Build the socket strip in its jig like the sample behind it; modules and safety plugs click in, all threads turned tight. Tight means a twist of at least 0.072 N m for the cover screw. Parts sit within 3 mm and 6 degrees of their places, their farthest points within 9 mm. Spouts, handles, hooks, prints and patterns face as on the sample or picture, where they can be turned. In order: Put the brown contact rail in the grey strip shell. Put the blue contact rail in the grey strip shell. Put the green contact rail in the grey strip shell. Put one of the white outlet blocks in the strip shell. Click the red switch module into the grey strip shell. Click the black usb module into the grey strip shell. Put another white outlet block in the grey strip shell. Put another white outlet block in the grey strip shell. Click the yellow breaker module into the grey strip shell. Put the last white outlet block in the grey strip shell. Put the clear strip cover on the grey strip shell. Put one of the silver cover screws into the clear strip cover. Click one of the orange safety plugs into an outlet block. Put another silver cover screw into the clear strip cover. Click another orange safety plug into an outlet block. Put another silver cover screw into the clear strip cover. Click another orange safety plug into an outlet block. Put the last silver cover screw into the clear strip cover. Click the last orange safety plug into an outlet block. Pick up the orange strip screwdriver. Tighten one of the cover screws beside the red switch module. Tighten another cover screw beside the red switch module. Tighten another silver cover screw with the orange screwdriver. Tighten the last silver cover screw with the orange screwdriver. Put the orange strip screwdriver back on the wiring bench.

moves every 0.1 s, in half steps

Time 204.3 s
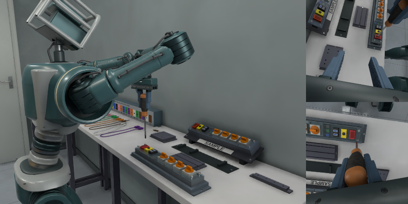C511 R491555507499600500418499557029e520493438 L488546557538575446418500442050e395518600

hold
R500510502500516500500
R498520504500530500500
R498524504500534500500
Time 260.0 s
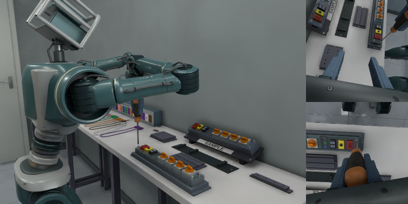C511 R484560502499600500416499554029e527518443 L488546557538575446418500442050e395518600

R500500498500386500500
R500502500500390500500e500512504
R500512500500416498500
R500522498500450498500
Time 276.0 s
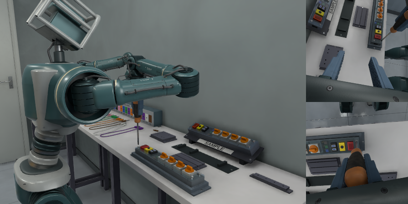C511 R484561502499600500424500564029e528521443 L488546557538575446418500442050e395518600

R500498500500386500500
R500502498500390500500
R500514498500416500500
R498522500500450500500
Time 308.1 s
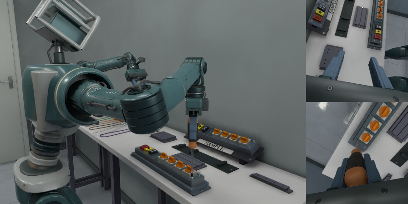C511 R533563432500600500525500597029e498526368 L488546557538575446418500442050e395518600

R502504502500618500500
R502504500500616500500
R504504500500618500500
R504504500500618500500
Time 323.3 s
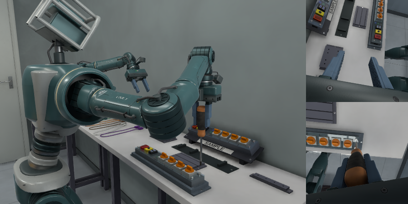C511 R541555437501600500586499449029e508532377 L488546557538575446418500442050e395519600

R500500500500388500500
R500498500500388500500
R500498500500388500500
R500500500498388500500
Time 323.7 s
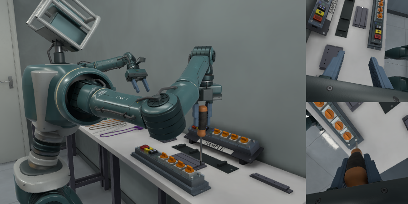C511 R541555437501600501596499528029e508532377 L488546557538575446418500442050e395519600

R498500500498388500500
R500500500500386500500
R500500500500386500500
R500500500500388500500
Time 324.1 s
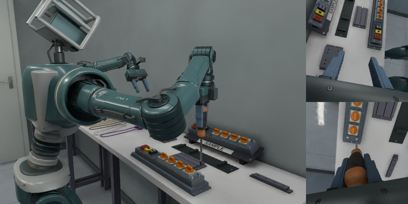C511 R541555437500600501545499589029e508532377 L488546557538575446418500442050e395519600

R500500500500388500500
R500500500500398500500
R498498500498438500500
R500498500498478500500
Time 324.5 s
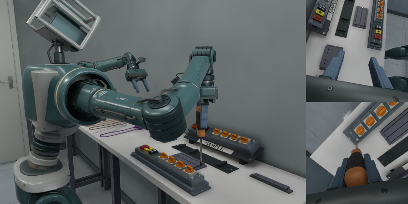C511 R540555437499600500489500599029e508533377 L488546557538575446418500442050e395519600

R500500500500496500500
R500500500
hold
R500502500500498500500
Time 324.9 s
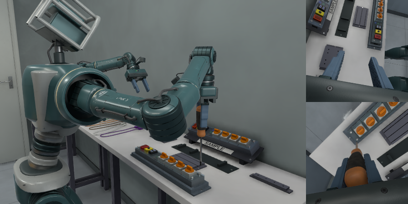C511 R541555437499600501488499599029e508533378 L488546557538575446418500442050e395519600

R498510502500486500500
R498518502500476500500
R498522502500472500500
R498524500500474500500
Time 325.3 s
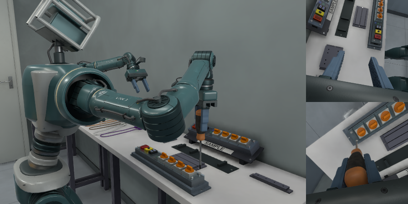C511 R540559437499600501472499596029e507533377 L488546557538575446418500442050e395519600

R498526500500484500500
R500526500
R500516500
hold
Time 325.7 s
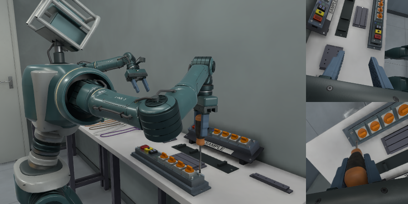C511 R540563437499600501467499594029e506533375 L488546557538575446418500442050e395519600

hold
R500504500500508500500
R500504502500546500500
R502504502500588500500
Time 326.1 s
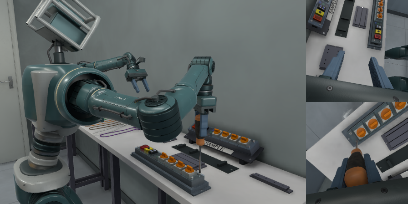C511 R540563437500600501488499599029e506533375 L488546557538575446418500442050e395519600

R502504502500610502500
R502504500500616500500
R502504500500616500500
R502504500500618500500
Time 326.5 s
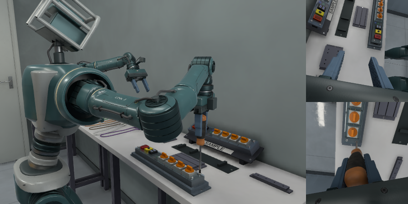C511 R540563437500600501565500576029e506533375 L488546557538575446418500442050e395519600

R504504500500618500500
R502504500500616500500e500494496
R502504500500616498500
R502504500500616498500
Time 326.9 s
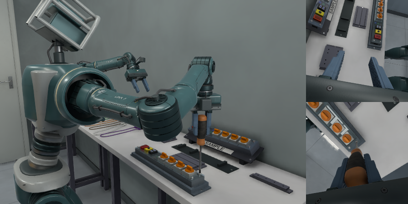C511 R541563437500600500600500503029e506532375 L488546557538575446418500442050e395519600

R502504498500616498500
R504504498500618500500
R502504498500618498500
R502504498500618498500
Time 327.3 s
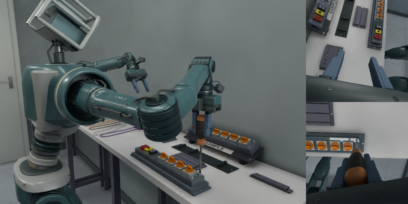C511 R541563437500600500569500428029e506532375 L488546557538575446418500442050e395519600

R502504498500618498500
R502504498500616500500
R500504498498616500500
R500504498498618500500
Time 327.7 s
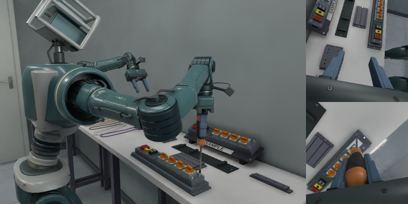C511 R541563437500600500493500400029e506532375 L488546557538575446418500442050e395519600

R500504498498618500500
R500504498498616500500
R500504500498616500500
R498502500498608500500
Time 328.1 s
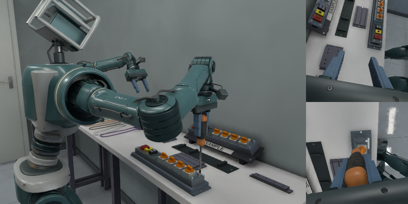C511 R540563437499600500422499438029e506533375 L488546557538575446418500442050e395519600

R500492498
R500482498498500500500
R502482498500442500500e506494503
R502492500500404500500e502492500
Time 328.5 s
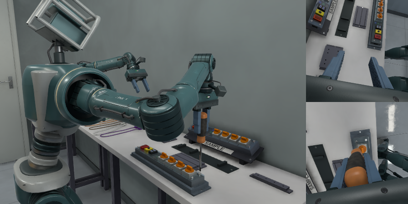C511 R540560437499600499429499430029e507532376 L488546557538575446418500442050e395519600

R502498500500390500500
R500500500500386500500
R500498502500386500500
R502498502500386498500
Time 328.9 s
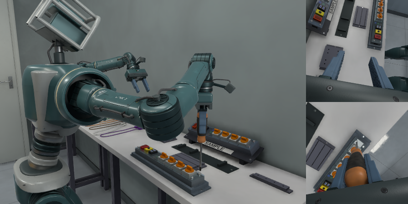C511 R541560437500600499504499400029e507532376 L488546557538575446418500442050e395519600

R502500502500384500500
R500500500500384500500
R500500500500384500500
R500500502500386500500
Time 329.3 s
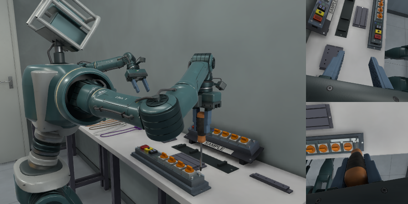C511 R541560437501600500577499436029e507532376 L488546557538575446418500442050e395519600

R500500502500386500500
R500500502500386500500
R500500502500384500500
R498498502500384500500
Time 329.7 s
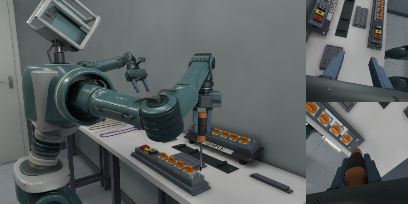C511 R541560437501600501599499514029e507533376 L488546557538575446418500442050e395519600

R498498500500384500500
R498500500500384500500
R498500500500386500500
R498500500500386500500
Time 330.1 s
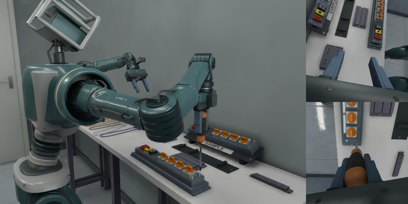C511 R540560437500600501556499583029e507533376 L488546557538575446418500442050e395519600

R498500500500384500500
R500500500500384500500
R500500500498384500500e502496498
R498502498498392500500
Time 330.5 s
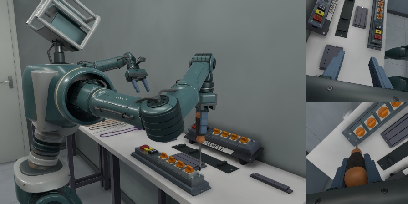C511 R540560437499600500476499597029e507533376 L488546557538575446418500442050e395519600

R498510498500418500500
R500522500500450500500
R500518500500476500500
hold
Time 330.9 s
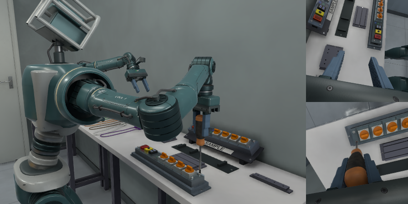C511 R540563437499600500446499584029e506532375 L488546557538575446418500442050e395519600

hold
hold
R500504500500548500500
R502504500500594500500
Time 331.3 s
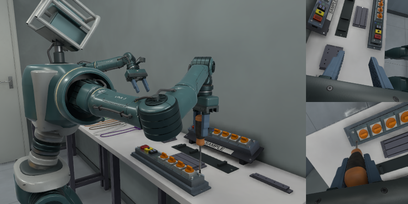C511 R540563437499600500465499594029e506532375 L488546557538575446418500442050e395519600

R502504500500614500500
R502504502500616500500
R502504502500618500500
R502504500500618500500
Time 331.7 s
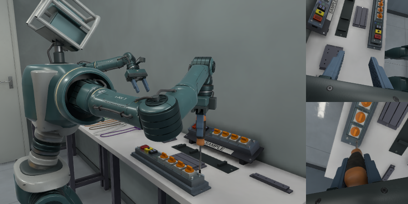C511 R540563437499600501545500589029e506532375 L488546557538575446418500442050e395519600

R502504500502618500500
R502504500500618498500
R502504500500616498500
R504504500500618500500
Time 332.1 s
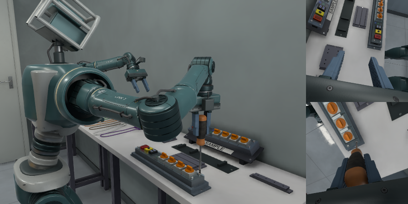C511 R540563437500600501596500527029e506532375 L488546557538575446418500442050e395519600

R504504498500618500500
R502504498500618498500
R502504498500618498500
R502504498500618498500
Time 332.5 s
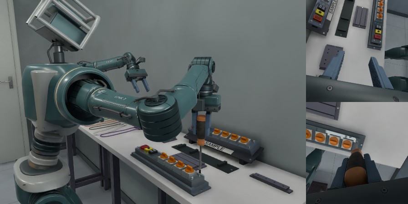C511 R541563437500600500584500446029e506532375 L488546557538575446418500442050e395519600

R502504498500618498500
R502504498498616498500
R502504498498618500500
R502504498500618500500
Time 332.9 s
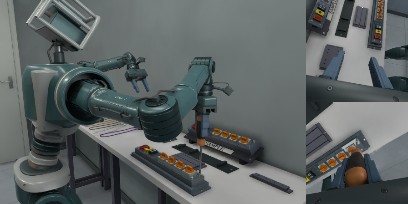C511 R541563437500600500516500401029e506533375 L488546557538575446418500442050e395519600

R500504498500618498500
R500504498498618498500
R500504500498618500500
R500504498498618500500
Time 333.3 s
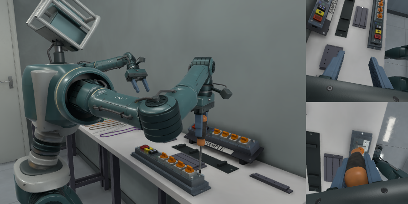C511 R540563437500600499438499422029e506533375 L488546557538575446418500442050e395519600

R500504498500618500500
R500502498500608500500e500494498
R500492500
R500482500498502500500
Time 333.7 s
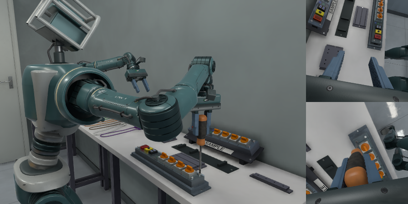C511 R540562437499600500406499467029e506532375 L488546557538575446418500442050e395519600

R502482500498444500500
R502490500500406500500
R502498500500388500500
R502500498500386500500
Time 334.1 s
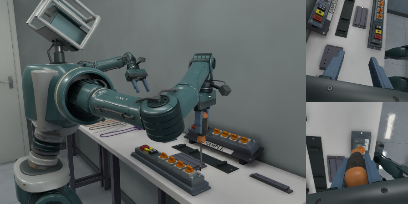C511 R541560437500600499447499415029e507533376 L488546557538575446418500442050e395519600

R500500500500386500500
R500500500500384498500
R502500502500384498500
R502500502500384500500
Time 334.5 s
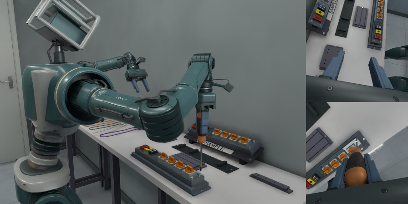C511 R541560437501600499527499404029e507533376 L488546557538575446418500442050e395519600

R500500502500386500500
R500500500500386500500
R500498500500386500500e500494496
R500498502500384500500
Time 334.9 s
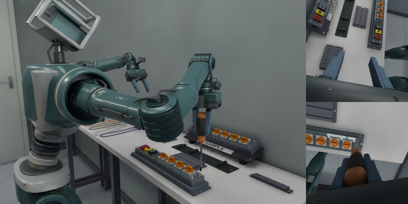C511 R541560437501600500589499455029e506533376 L488546557538575446418500442050e395519600

R500500502500384500500
R498500502500384500500
R498500502500386500500
R498500502500386500500
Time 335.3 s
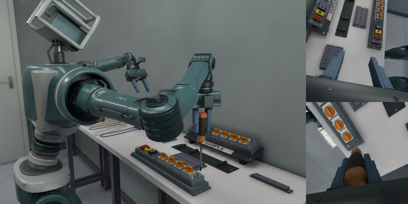C511 R541560437501600501593499537029e506533376 L488546557538575446418500442050e395519600

R498500500500384500500
R498500500500384500500
R498500500500386500500
R498500500498386500500
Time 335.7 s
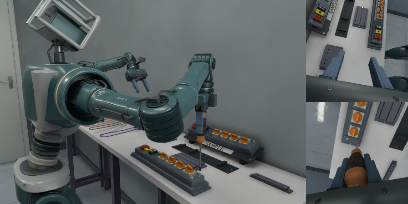C511 R540561437499600501535499594029e507533376 L488546557538575446418500442050e395519600

R500498498498384500500
R500500498500390500500
R500512498500418500500
R498522500500450500500
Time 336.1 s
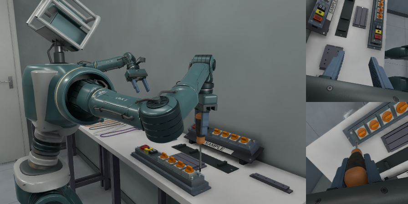C511 R540562437499600500468499595029e507533376 L488546557538575446418500442050e395519600

R498518500500476500500
hold
hold
R500504500500500500500
hold
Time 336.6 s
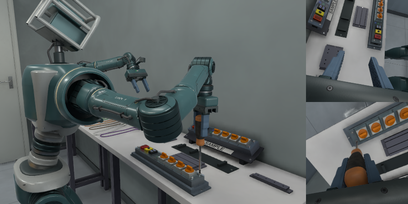C511 R540563437499600500462499592029e506533375 L488546557538575446418500442050e395519600

R502504500500508500500
R502504502500548500500
R502504502500590500500
R502506502500612500500
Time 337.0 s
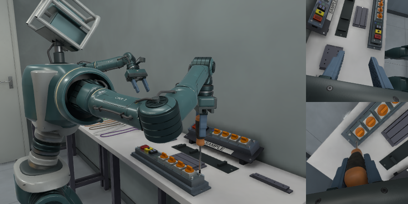C511 R540563437499600501503499600029e506533375 L488546557538575446418500442050e395519600

R502506502500616500500
R502504502500616500500
R502504500500618500500e497494494
R502504500500618498500
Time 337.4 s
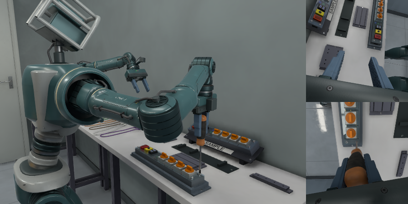C511 R540563437500600501576500565029e506533375 L488546557538575446418500442050e395519600

R502506500500618498500
R504504500500618500500
R504504500500618500500
R502504498500618498500
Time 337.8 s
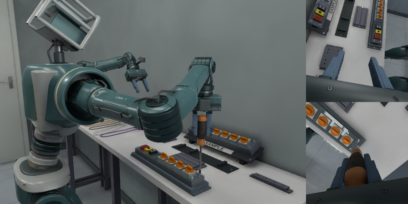C511 R541563437500600500599500488029e506533375 L488546557538575446418500442050e395519600

R502504498500618498500
R502504498500618498500
R502504498500618500500
R502504498500618498500
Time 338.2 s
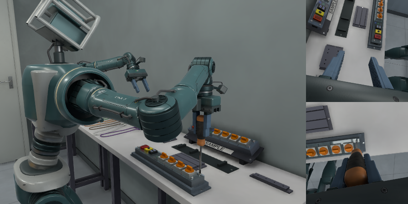C511 R541563437500600500557500418029e506533375 L488546557538575446418500442050e395519600

R502504498498618500500
R502506498498616500500
R500506498498616500500
R500506498498618498500
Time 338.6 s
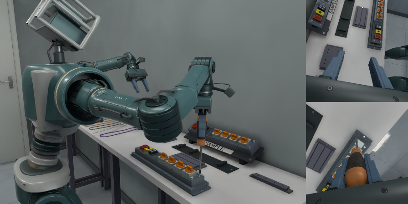C511 R541563437500600500478500402029e506533375 L488546557538575446418500442050e395519600

R500506498498618500500
R500506498498618500500
R500506498498618500500
R498506500498618500500e500492496
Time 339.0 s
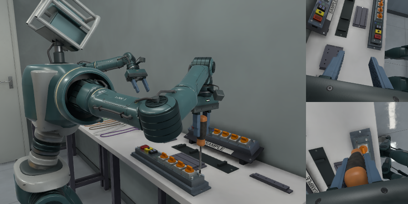C511 R540563437499600500413499451029e506533375 L488546557538575446418500442050e395519600

R500502500498608500500
R500492498
R500482498500502500500
R500482498500444500500
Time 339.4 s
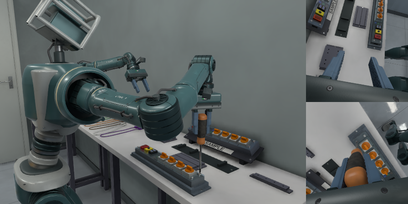C511 R540561437499600499403499477029e506532375 L488546557538575446418500442050e395519600

R502492500500406500500
R502498500500388500500
R502500500500384500500
R502500500500384498500
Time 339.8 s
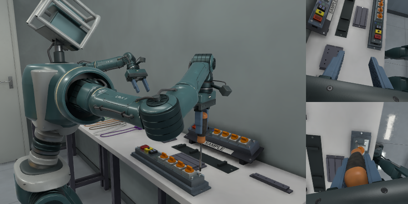C511 R541561437500600499449499414029e507532376 L488546557538575446418500442050e395519600

R502500502500386498500
R502500502500386500500
R500500502500384500500
R500500502500384500500
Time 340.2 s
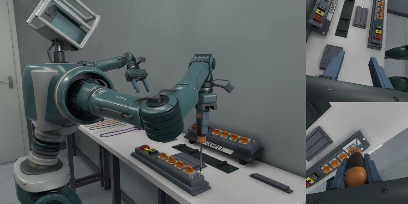C511 R541561437501600500530499405029e507533376 L488546557538575446418500442050e395519600

R500498502500386500500
R500498502500386500500
R500500500500384500500
R500500500500384500500
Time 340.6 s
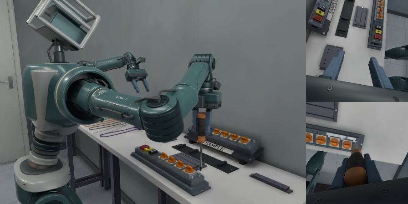C511 R541561437501600500591500458029e507533376 L488546557538575446418500442050e395519600

R498500502500386500500
R498500502500386500500
R498500502500384498500
R498498500500384500500
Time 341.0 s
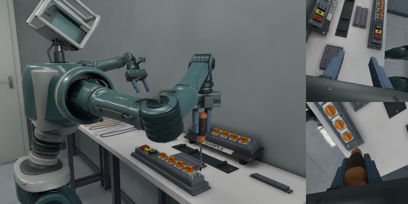C511 R541561438501600501592499539029e507533376 L488546557538575446418500442050e395519600

R498498500500386500500
R500500500500386500500
R498500500500384500500
R498500498500384500500
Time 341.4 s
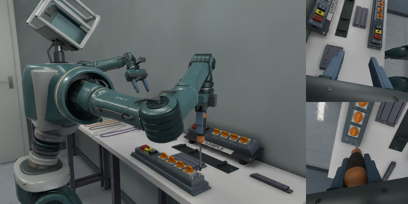C511 R540561438500600501532499595029e507533376 L488546557538575446418500442050e395519600

R498502498500390500500
R500512498500418500500
R500522500500450500500
R500518500500476500500
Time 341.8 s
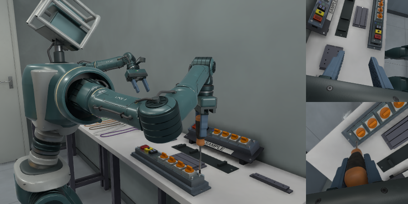C511 R540563437499600501481499598029e506533375 L488546557538575446418500442050e395519600

hold
hold
R500506502500546500500
R500506502500592500500
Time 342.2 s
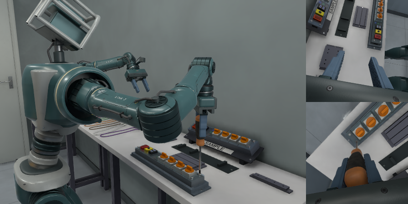C511 R540563437499600501500499600029e506533375 L488546557538575446418500442050e395519600

R502506502500616500500
R502506502500618500500
R502506502500618500500
R502506500500618500500
